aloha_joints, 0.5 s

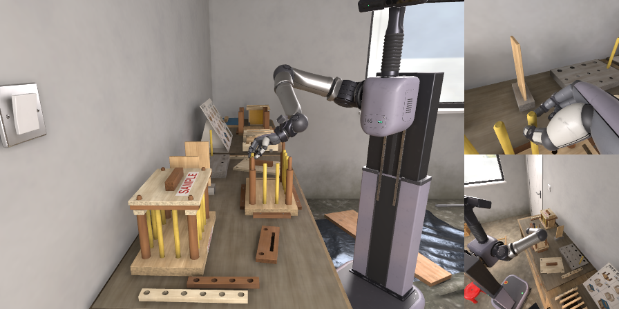R joints 117 43 42 117 42 81 8, 556 -210 169, 74 10 -67, 9 -99 -4, 8, tips 12 25 104, 13 54 105, 5 37 62, -8 34 55. Torso joints 808. Base. Camera 1243 582 483, -57 -77 -28, -80 60 -2
[2.051, 0.752, 0.731, 2.038, 0.726, 1.407, 0.138, 0.10, 0.012, 0.025, 0.104, 0.013, 0.054, 0.105, 0.005, 0.037, 0.062, -0.008, 0.034, 0.055, 0.808, 0.000, 0.000, 0.000]

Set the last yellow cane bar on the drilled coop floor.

[2.112, 0.788, 0.768, 2.063, 0.777, 1.430, 0.066, 0.10, 0.012, 0.025, 0.104, 0.013, 0.055, 0.105, 0.005, 0.037, 0.062, -0.008, 0.034, 0.055, 0.807, 0.000, 0.000, 0.000]
